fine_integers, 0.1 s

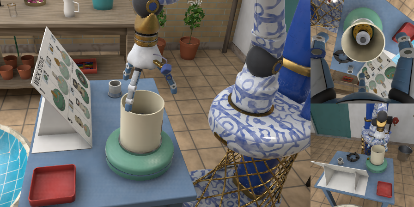R 459 -92 972, 0 -1 -100, 89 -45 0, 142, tips 0 -89 143, 77 44 143, -77 44 143. Base. Camera 849 486 1424, -49 -65 -58, -83 56 7
45926,-9197,97238,26753,16400,-76,14210,0,-8900,14256,7685,4445,14308,-7685,4396,14309,0,0,0

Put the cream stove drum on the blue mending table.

46069,-8745,96950,26767,16444,6,14210,0,-8908,14266,7698,4460,14300,-7689,4403,14302,12,10,0
